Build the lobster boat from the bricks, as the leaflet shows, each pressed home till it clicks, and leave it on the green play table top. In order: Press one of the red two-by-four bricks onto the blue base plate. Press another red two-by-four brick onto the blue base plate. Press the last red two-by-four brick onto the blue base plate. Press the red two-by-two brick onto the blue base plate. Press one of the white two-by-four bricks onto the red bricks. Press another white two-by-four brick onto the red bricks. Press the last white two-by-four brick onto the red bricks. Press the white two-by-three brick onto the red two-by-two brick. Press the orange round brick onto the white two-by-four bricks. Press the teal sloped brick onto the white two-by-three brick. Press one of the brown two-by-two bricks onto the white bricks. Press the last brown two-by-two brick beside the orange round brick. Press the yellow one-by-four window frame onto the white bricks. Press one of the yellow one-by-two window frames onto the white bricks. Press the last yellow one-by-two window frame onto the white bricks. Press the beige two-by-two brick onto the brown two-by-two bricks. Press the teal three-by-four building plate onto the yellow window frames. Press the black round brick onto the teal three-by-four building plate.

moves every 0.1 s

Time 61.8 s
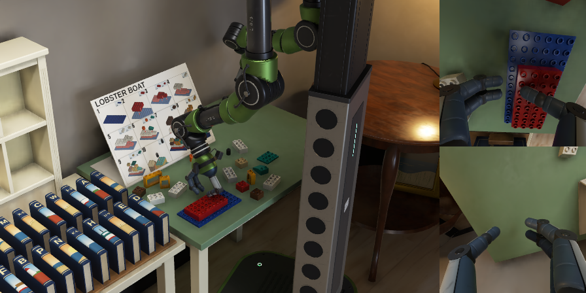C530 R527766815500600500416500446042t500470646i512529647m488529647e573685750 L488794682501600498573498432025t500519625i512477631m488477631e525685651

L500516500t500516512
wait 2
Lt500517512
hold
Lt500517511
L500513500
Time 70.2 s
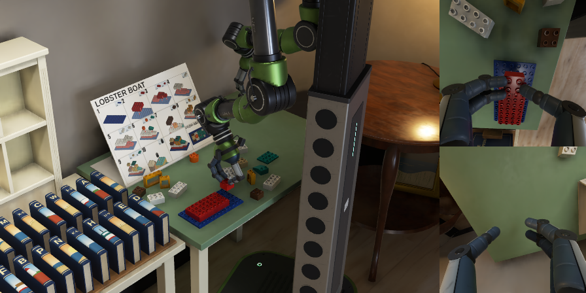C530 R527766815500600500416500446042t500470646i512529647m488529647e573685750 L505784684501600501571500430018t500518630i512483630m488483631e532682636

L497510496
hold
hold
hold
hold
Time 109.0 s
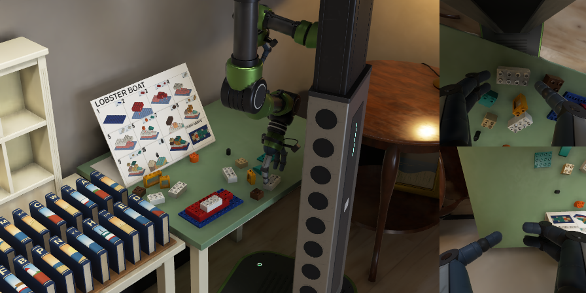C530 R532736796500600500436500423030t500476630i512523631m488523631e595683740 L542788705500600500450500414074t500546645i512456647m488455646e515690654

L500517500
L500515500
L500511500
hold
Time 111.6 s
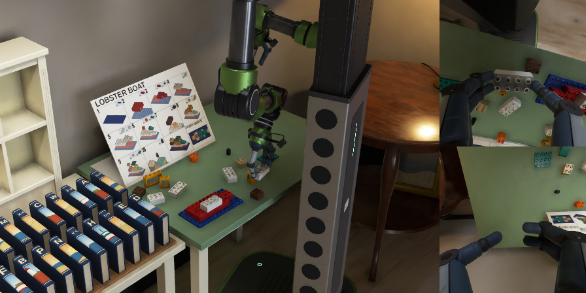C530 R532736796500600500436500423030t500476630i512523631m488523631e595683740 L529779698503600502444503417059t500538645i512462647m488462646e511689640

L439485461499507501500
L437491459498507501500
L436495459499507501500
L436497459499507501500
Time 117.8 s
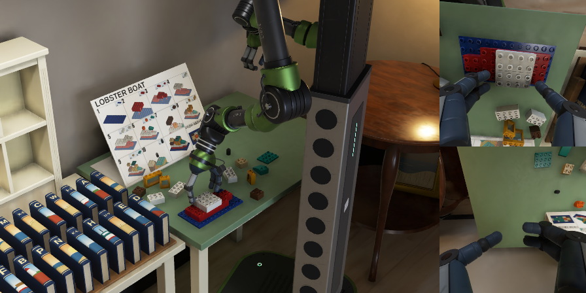C530 R532736796500600500436500423030t500476630i512523631m488523631e595683740 L487783672501600500431501428075t500547646i512455646m488455646e540682625

L489480511500495501500
L480488520500492501500
L472495530500489501500
L464502539500487500500
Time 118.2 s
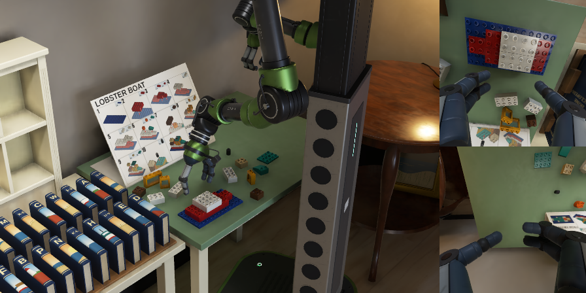C530 R532736796500600500436500423030t500476630i512523631m488523631e595683740 L481780678500600500437500422074t500546646i512455646m488455646e539684629

L460507544500486500500
L461509541500486500500
L467510535500488500500
L476513525500491500500
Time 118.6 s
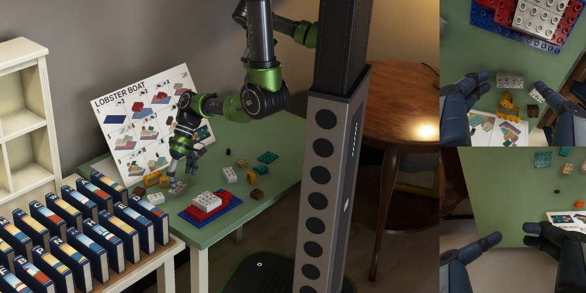C530 R531736796500600500436500423030t500476630i512523631m488523631e595683740 L469783690500600500449500414074t500546646i512455646m488455646e529689644

L485516516500494500500
L493514508
L497510503
hold
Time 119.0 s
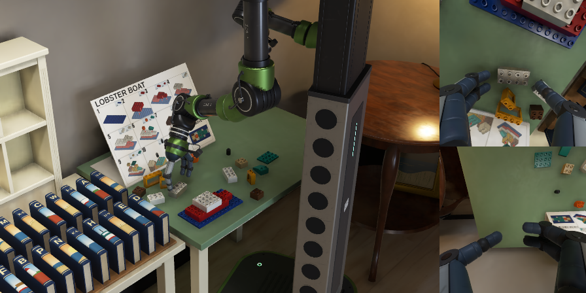C530 R531736796500600500436500423030t500476630i512523631m488523631e595683740 L466787693500600500452500412074t500546646i512455646m488455646e524690650

hold
hold
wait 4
L500505500
L499511500
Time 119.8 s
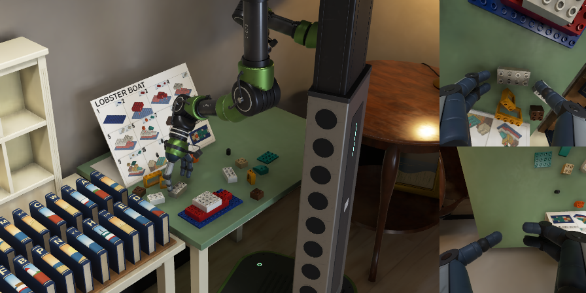C530 R532736796500600500436500423030t500476630i512523631m488523631e595683740 L466788693500600500452500412074t500546646i512455646m488455646e523690651

L499516500
L500517500
L500515499
L500511500
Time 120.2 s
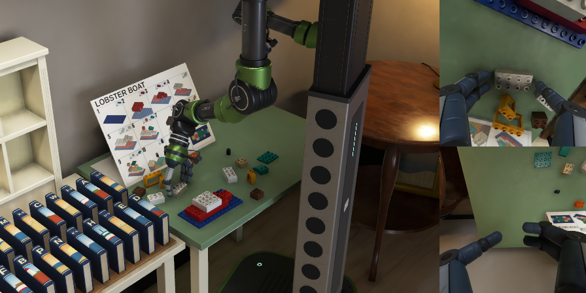C530 R531736796500600500436500423030t500476630i512523631m488523631e595683740 L466793693500600500452500412074t500546646i512455646m488455646e521690653

L500506500
hold
hold
Lt500496500i500504500m500505500
Lt500495500i500505500
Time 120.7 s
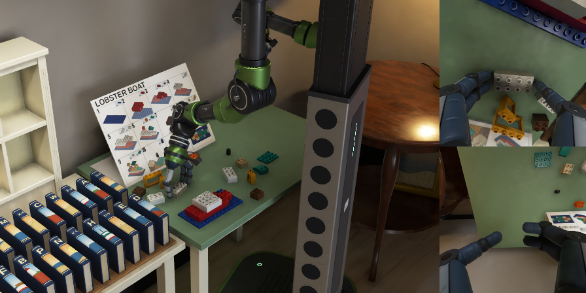C530 R532736796500600500436500423030t500476630i512523631m488523631e595683740 L466794693500600500452500412073t500545646i512456646m488456646e521690654

Lt500495500i500505500m500505500
Lt500495500i500505500m500505500
Lt500495500i500505500m500505500
Lt500495500i500505500m500505500
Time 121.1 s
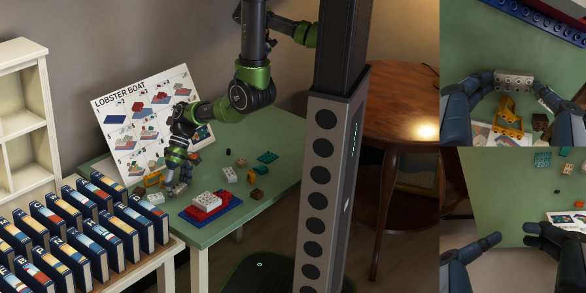C530 R532736796500600500436500423030t500476630i512523631m488523631e595683740 L466794693500600500452500412061t500540646i512462647m488462646e521690654

Lt500499500i500501500m500501500
Lt500495499i500503500m500503500
Lt500492499i500505500m500506500
Lt500490498i500507499m500507499
Li500508499m500508499
Lt500491499
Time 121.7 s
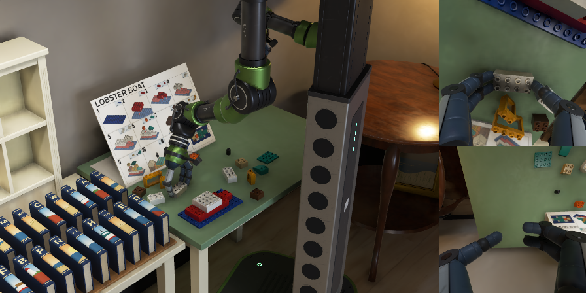C530 R532736796500600500436500423030t500476630i512523631m488523631e595683740 L466794693500600500452500412059t500538645i512462647m488462646e521690654

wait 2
L501489498500499501500
L502479496500496501500
L505471490500490500500
L508470483500482500500
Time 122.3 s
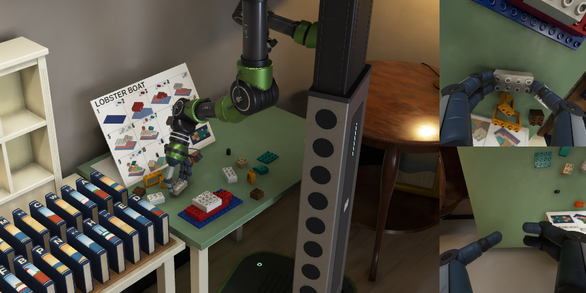C530 R531736796500600500436500423030t500476630i512523631m488523631e595683740 L466789692500600500455500411059t500538645i512462647m488462646e523690651

L512474476500475500500
L514478472500469500500
L514481470500467500500
L513481469500465500500
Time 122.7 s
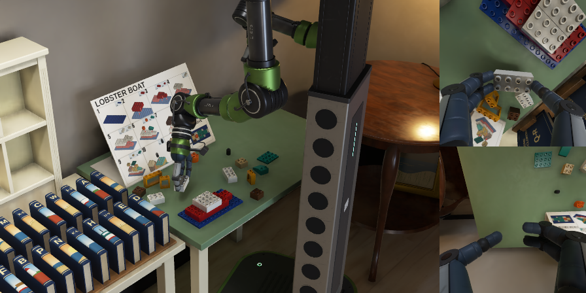C530 R532736796500600500436500423030t500476630i512523631m488523631e595683740 L470782684499600500483500401059t500538645i512462647m488462646e529689647

L512482470500465500500
L511484471500464500500
L512489471500465500500
L514494470500465500500
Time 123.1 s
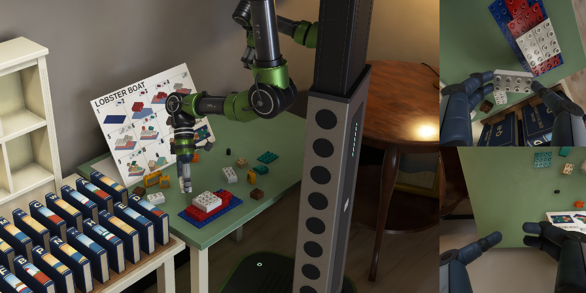C530 R532736796500600500436500423030t500476630i512523631m488523631e595683740 L474777675499600501520501402059t500538645i512462647m488462646e535688645

L516497468500465500500
L517499467501465500500
L516500469501467500500
L514502472501471500500
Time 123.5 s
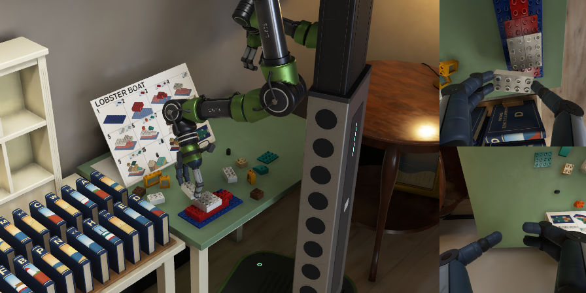C530 R532736796500600500436500423030t500476630i512523631m488523631e595683740 L478776666499600501555502416059t500538645i512462647m488462646e542687647

L510507478500478500500
L507511484500484500500
L505512491
hold
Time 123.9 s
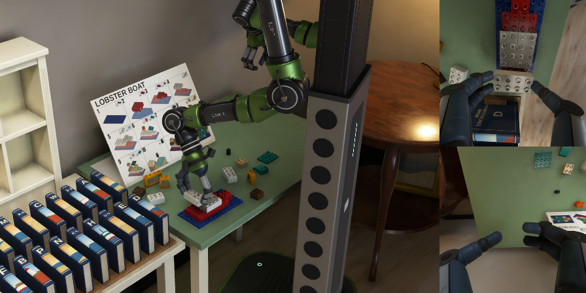C530 R532736796500600500436500423030t500476630i512523631m488523631e595683740 L481779660498600502571502429059t500538645i512462647m488462646e545686650

L501504498
hold
hold
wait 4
L500502499t500483497i500514498m500514498
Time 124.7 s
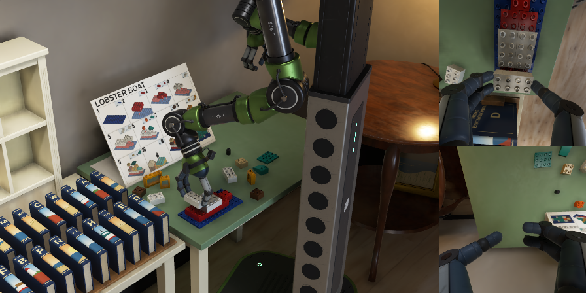C530 R532736796500600500436500423030t500476630i512523631m488523631e595683740 L481780659498600501571502430059t500538645i512462647m488462646e544686650

L500505498t500472493i500523495m500523495
L500510498t500467490i500527494m500527494
L500514499i500527493m500528493
L501515500500499500500t500467490i500528493
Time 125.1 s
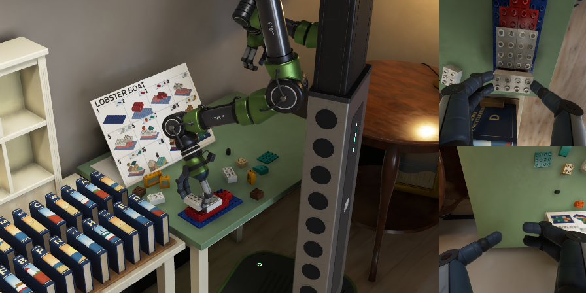C530 R532736796500600500436500423030t500476630i512523631m488523631e595683740 L481782659498600501571502430057t500537645i512463646m488463646e543687651

L501513501
L501510501
Lt500470489i500527493m500524494
hold
